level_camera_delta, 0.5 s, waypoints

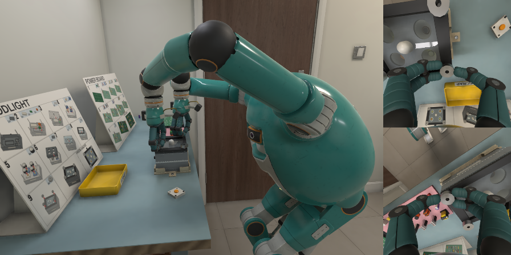R -44 277 834, 0 100 0, -42 0 -91, 19, tips 0 -20 129, 12 16 130, -12 16 130. L -124 277 697, 0 100 0, -8 0 -100, 19, tips 0 20 129, 12 -16 130, -12 -16 130. Base. Camera 365, -1 28 96, 100 3 0

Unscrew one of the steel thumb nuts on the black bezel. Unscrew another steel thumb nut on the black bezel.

R500501500500632500507t500499500i500504500m500504500 L500500500500630500506t500502501i500497500m500496500 B500500500
